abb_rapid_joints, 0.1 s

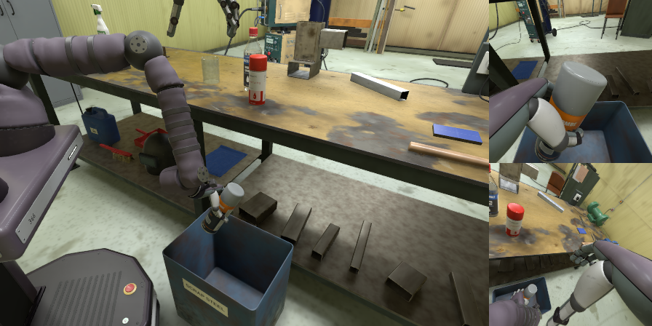R joints -23 24 17 81 130 -63 -130, 561 61 1145, 0 0 -100, 100 0 0, 114, tips 15 -24 137, 21 109 141, 4 109 141, -13 110 136, -28 111 118. L joints -3 80 9 90 56 -55 8, 607 61 567, 40 -29 -87, -46 -89 8, 30, tips 15 -16 138, 21 -56 139, 4 -64 141, -13 -74 136, -27 -75 121. Torso joints 481. Camera 512 -618 1228, 18 82 -55, 98 -22 1
T_ROB_R: MoveAbsJ [-22.9,24.1,17.3,81.3,130.3,-62.9,-130.4], vmax, fine, tool0;
T_ROB_R: g_MoveTo 114.2;
T_ROB_R: Set_thumb [15.1,-24.4,137.4];
T_ROB_R: Set_index [21.1,109.2,140.6];
T_ROB_R: Set_middle [3.9,109.5,140.5];
T_ROB_R: Set_ring [-12.6,110.0,135.9];
T_ROB_R: Set_little [-28.1,111.1,118.2];
T_ROB_L: MoveAbsJ [-3.5,79.9,9.2,90.5,56.0,-54.5,8.2], vmax, fine, tool0;
T_ROB_L: g_MoveTo 29.8;
T_ROB_L: Set_thumb [14.9,-15.6,138.3];
T_ROB_L: Set_index [21.4,-56.5,139.0];
T_ROB_L: Set_middle [4.4,-64.4,140.8];
T_ROB_L: Set_ring [-12.8,-74.1,135.7];
T_ROB_L: Set_little [-27.5,-75.3,120.7];
Set_torso [480.6];

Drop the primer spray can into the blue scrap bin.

T_ROB_L: MoveAbsJ [-2.4,88.9,8.1,80.6,56.6,-50.7,3.6], vmax, fine, tool0;
T_ROB_L: g_MoveTo 15.0;
T_ROB_L: Set_thumb [14.4,-39.7,134.3];
T_ROB_L: Set_index [20.5,-45.7,135.0];
T_ROB_L: Set_middle [4.7,-51.4,135.0];
T_ROB_L: Set_ring [-12.6,-70.1,134.8];
T_ROB_L: Set_little [-27.0,-71.5,119.9];
